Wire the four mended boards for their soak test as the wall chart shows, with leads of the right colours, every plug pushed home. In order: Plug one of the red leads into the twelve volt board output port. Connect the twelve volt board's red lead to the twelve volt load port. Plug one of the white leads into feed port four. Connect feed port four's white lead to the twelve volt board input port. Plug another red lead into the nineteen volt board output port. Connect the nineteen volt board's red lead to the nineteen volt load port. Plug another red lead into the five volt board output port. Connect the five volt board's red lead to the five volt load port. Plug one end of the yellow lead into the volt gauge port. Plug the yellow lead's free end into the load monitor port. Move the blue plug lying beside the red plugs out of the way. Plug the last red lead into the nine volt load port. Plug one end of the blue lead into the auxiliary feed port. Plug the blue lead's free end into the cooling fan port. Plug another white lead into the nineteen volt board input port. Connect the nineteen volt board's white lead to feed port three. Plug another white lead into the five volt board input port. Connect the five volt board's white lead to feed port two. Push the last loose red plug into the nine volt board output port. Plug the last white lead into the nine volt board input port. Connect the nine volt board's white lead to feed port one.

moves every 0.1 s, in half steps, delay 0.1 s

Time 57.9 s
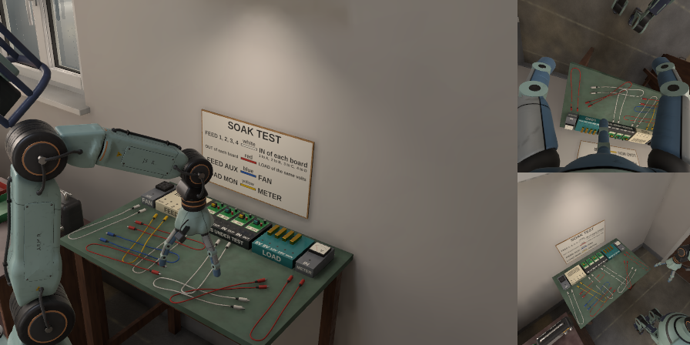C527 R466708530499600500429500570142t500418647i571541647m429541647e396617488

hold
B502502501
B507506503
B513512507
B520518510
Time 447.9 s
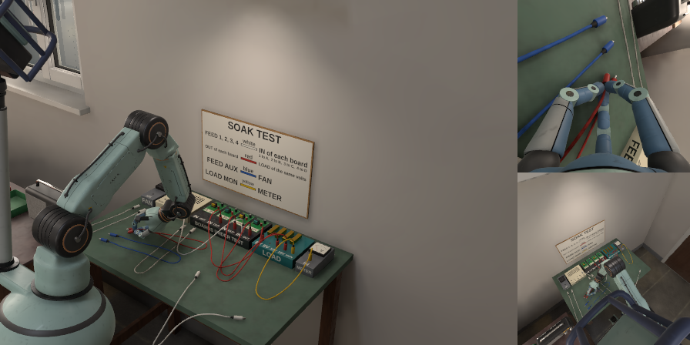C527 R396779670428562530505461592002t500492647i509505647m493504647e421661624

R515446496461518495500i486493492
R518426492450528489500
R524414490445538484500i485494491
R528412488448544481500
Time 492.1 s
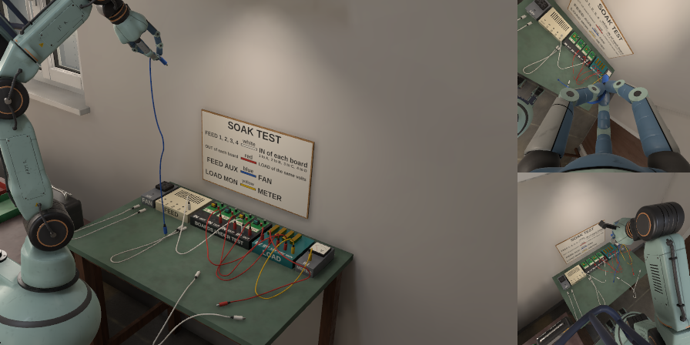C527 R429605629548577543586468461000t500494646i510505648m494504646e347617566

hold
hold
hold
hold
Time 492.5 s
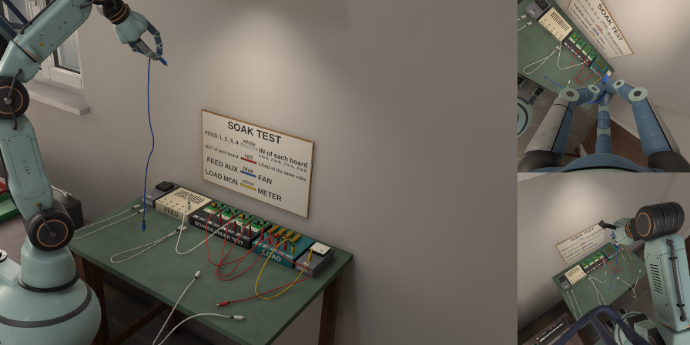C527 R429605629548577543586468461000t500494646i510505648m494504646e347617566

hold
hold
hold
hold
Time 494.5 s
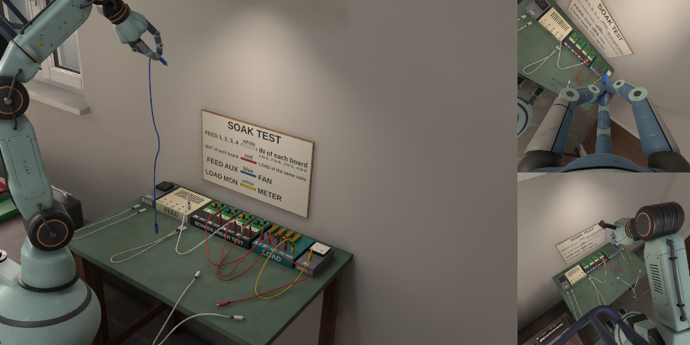C527 R429605629548577543586468461000t500494646i510505648m494504646e347617566

hold
hold
hold
hold
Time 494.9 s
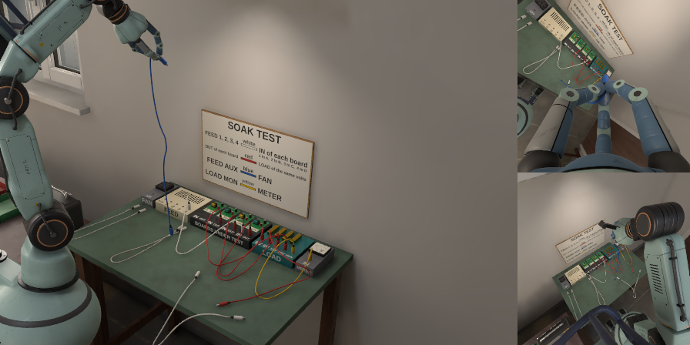C527 R429605629548577543586468461000t500494646i510505648m494504646e347617566

R482506523495492504500
R462514544492484506500
R456520554492480506500
R455518552492480506500
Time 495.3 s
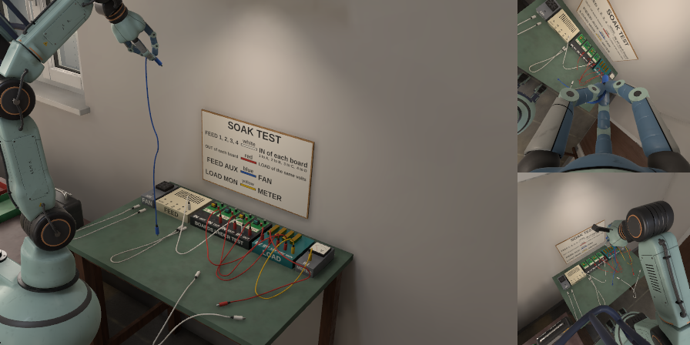C527 R424608635543580543590469469000t500494646i510505648m494504646e351617564

R455518552490482507500
R455520552490482507500
R455520552491480508500
R457518551491480508500
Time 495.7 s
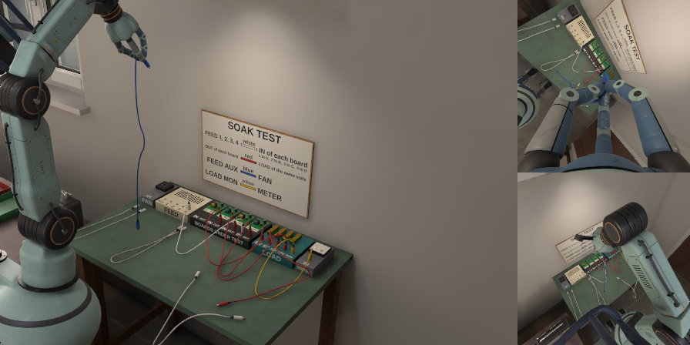C527 R414612646533584542594471484000t500494646i510505648m494504646e359616563

R456518554490480507500
R456520554492480506500
R455520552492480508500
R456518549491482508500
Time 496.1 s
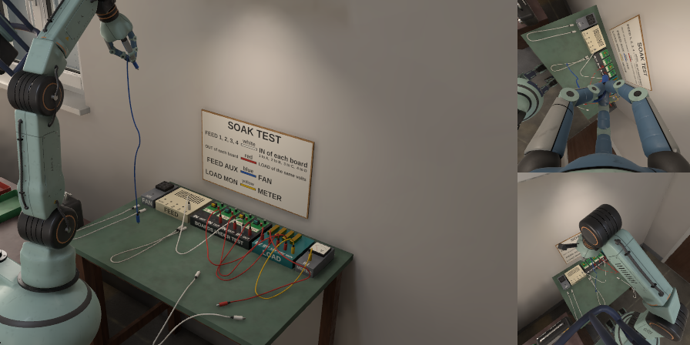C527 R404616658523589540597475501000t500494646i510505648m494504646e365617570

R457518551490482507500
R458520553492482506500
R456520554492480508500
R460518548492482508500
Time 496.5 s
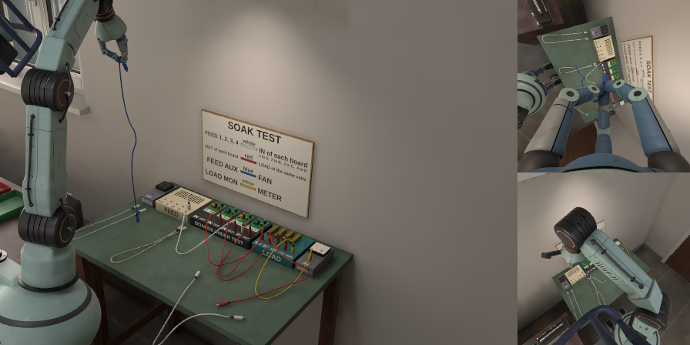C527 R394621669514592536597480516000t500494646i510505648m494504646e369618580

R476510530495490504500
hold
hold
hold
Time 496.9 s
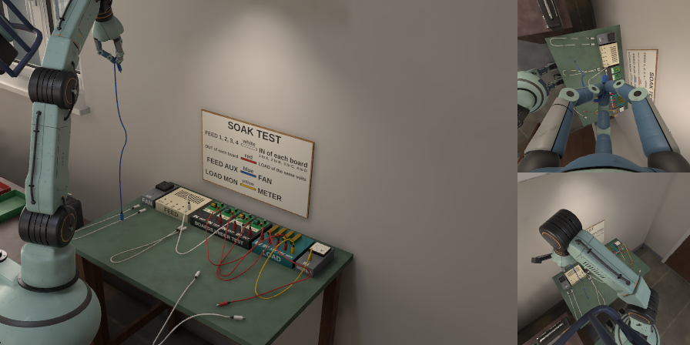C527 R389623675509594533596483523000t500494646i510505648m494504646e370619588

R500500500
hold
hold
R500530500492500501500
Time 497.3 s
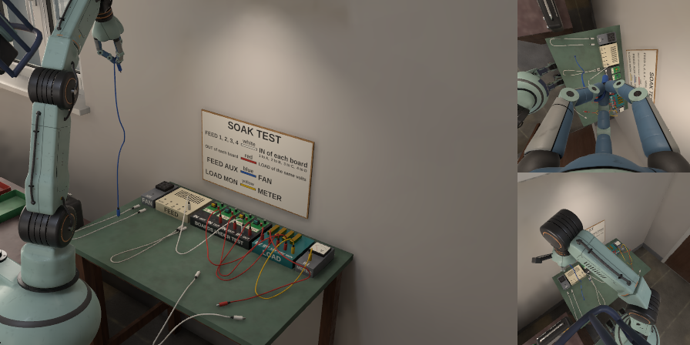C527 R389623674509594533596483523000t500494646i510505648m494504646e370619588

R500562500484500503500
R495582493480500504500
R486590482478500505500
R474590465478498505500
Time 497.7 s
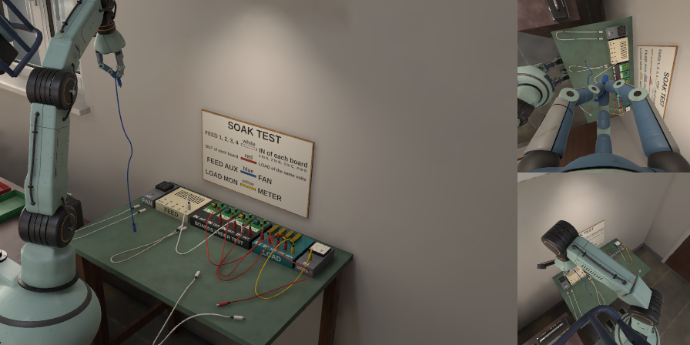C527 R388637673507597522596488524000t500494646i510505648m494504646e369619586

R466578451483496505500
R459572441485494504500
R457568440486492504500
R460574448485492504500
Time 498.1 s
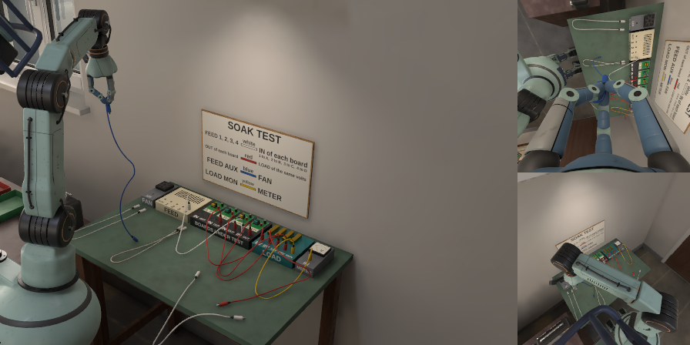C527 R380655662503600509596494529000t500494646i510505648m494504646e368617575

R467582458483494505500
R475594472480496504500
R484598487477500503500
R491602504477502501500
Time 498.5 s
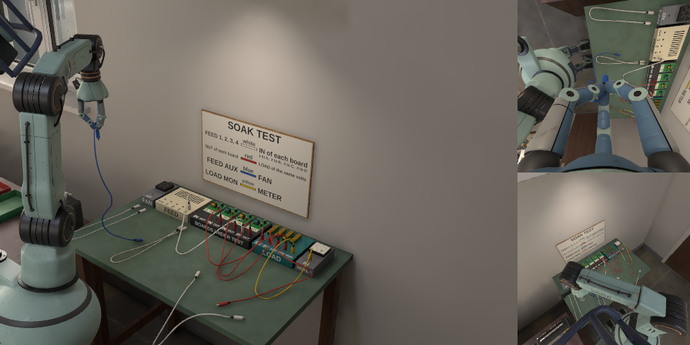C527 R374674653500600496594501533000t500494646i510505648m494504646e368617569

R501600517478504501500
R510598533481508502500
R517590545486510502500
R526584554489512500500
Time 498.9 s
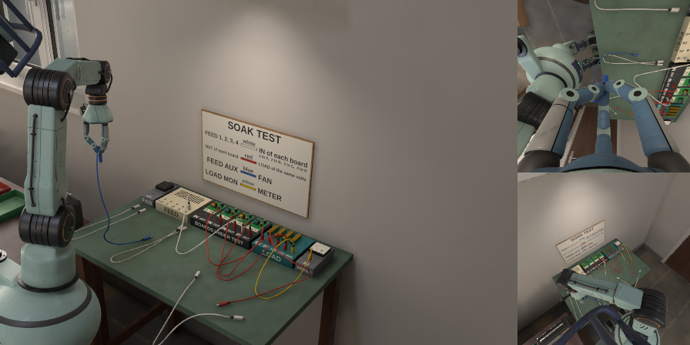C527 R374696658499598480596507528000t500494646i510505648m494504646e369618583

R531578561493512499500
R535570566497512499500
R536568569502512499500
R538568573506512498500
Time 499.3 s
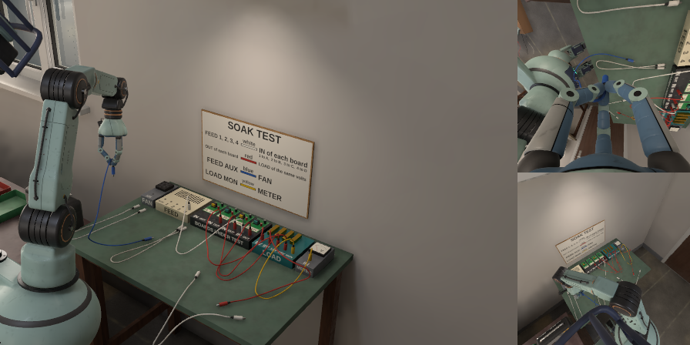C527 R381713671496597475598508518000t500494646i510505648m494504646e372624603

R537564571506512498500
R539560570507510497500
R543558575511510495500
R544552577514512496500
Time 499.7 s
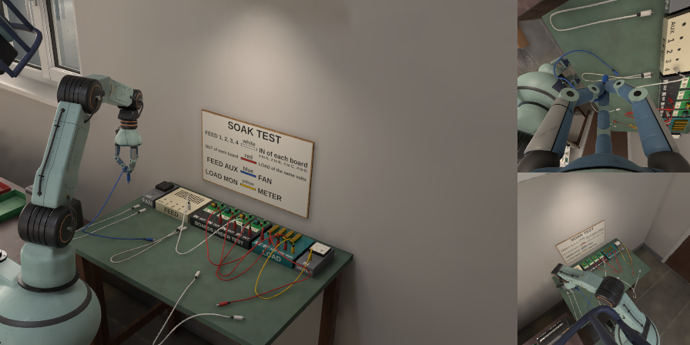C527 R390727687496598478599506510000t500494646i510505648m494504646e376633619

R549546579515512496500
R552538580517512495500
R554534579519512494500
R553536577519512494500
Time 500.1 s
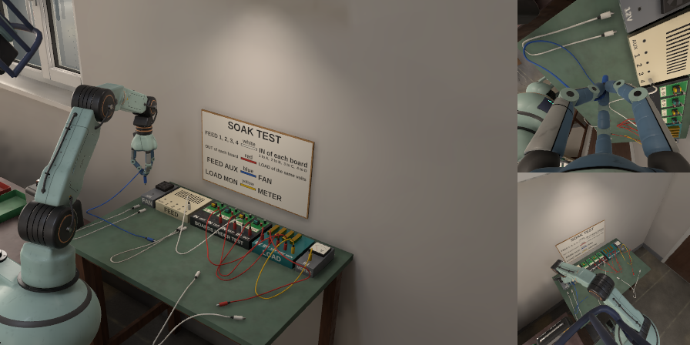C527 R401737704497599489600503501000t500494646i510505648m494504646e381644631

R551544574519510494500
R544562562514508496500
R531574546508508499500
R516572526
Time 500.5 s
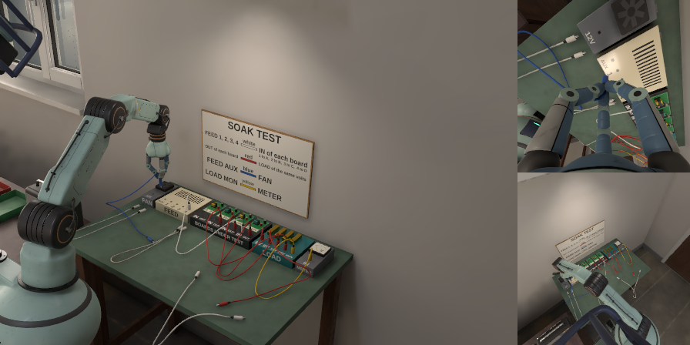C527 R411749718499600498600501494000t500494646i510505648m494504646e386657640

R507560510504502498500
R501532502
hold
hold
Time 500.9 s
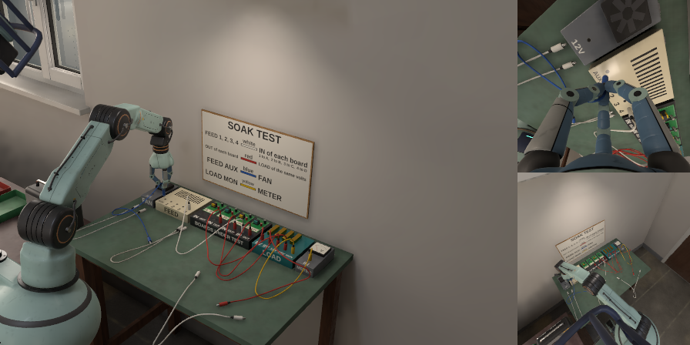C527 R412760721500600500600500492000t500494646i510505648m494504646e388664644

hold
R501502508t500501500i494497497m502499499
R500506515i490496495m502499498
Ri488495493m503498497
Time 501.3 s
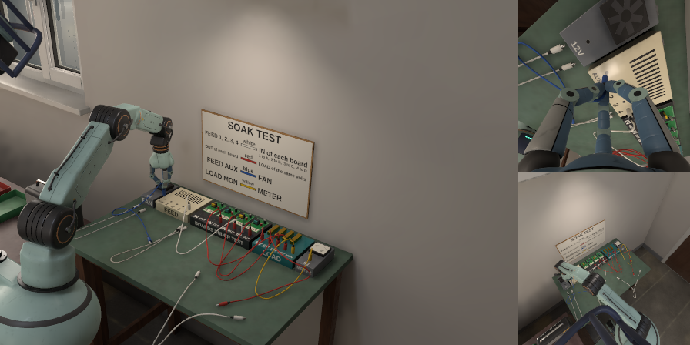C527 R412760722500600500600500492001t500493646i510505648m493504646e388665645

R500502504t500502499i485494492m505498496
Rt500502498m504498497
Rm502499499
hold
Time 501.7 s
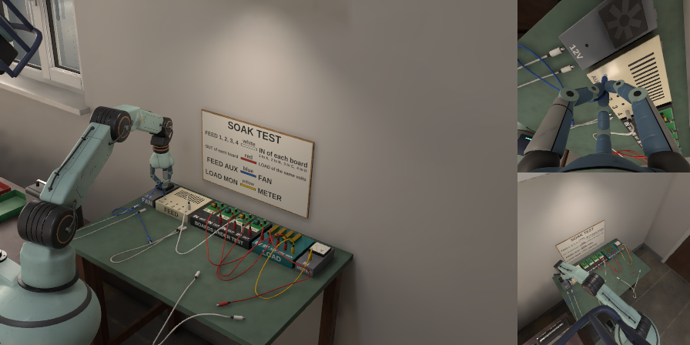C527 R412761723500600500600500492001t500493646i509504648m493503645e388666646

R501502502t500501500i492498496m501500500
R501504502t500502500i489497494
R502508499t500503500i487497493
R501508497t500504499i485497492
